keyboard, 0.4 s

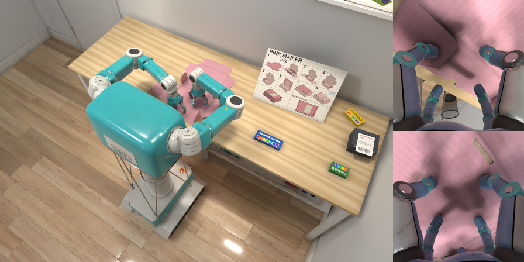R -54 1307 1040, 0 100 0, -52 0 -85, 75, tips 0 -44 123, 44 0 123, 0 44 123, -45 0 123. L -176 1294 971, 12 99 -7, 51 0 86, 76, tips 0 45 123, 44 0 122, 0 -45 123, -44 0 124. Base. Camera 1322, -4 84 53, 100 5 0

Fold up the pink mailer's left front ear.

L> a38 r51 w23 z43 thumb 0 18 0 index 24 0 -2 middle 0 -18 0 ring -18 0 -1
